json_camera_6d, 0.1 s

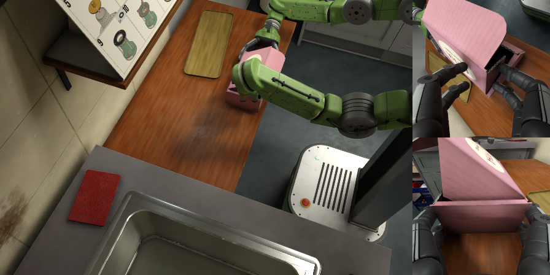R 188 -263 1317, -34 92 -21, -93 -31 19, 116, tips 18 -67 147, 18 65 147, -18 65 148, -18 -65 148. L 133 -176 1168, 9 -8 99, 7 99 8, 48, tips 18 34 147, 18 -30 146, -18 -28 146, -18 28 146. Base. Camera 1831, 0 -53 -85
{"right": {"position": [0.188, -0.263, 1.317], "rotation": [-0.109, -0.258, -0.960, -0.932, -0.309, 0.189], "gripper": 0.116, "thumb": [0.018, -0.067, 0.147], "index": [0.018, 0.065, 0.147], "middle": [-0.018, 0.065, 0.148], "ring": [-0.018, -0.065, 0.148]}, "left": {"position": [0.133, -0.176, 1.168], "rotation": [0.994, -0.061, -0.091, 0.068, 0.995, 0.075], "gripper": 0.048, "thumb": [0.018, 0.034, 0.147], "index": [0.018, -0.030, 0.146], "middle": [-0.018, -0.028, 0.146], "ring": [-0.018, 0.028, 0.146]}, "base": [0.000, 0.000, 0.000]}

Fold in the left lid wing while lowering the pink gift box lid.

{"right": {"position": [0.187, -0.261, 1.318], "rotation": [-0.113, -0.259, -0.959, -0.929, -0.315, 0.195], "gripper": 0.101, "thumb": [0.018, -0.044, 0.151], "index": [0.018, 0.032, 0.150], "middle": [-0.018, 0.027, 0.150], "ring": [-0.018, -0.027, 0.150]}, "left": {"position": [0.133, -0.175, 1.169], "rotation": [0.993, -0.082, -0.089, 0.087, 0.994, 0.058], "gripper": 0.047, "thumb": [0.018, 0.033, 0.147], "index": [0.018, -0.029, 0.146], "middle": [-0.018, -0.030, 0.147], "ring": [-0.018, 0.030, 0.147]}, "base": [0.000, 0.000, 0.000]}
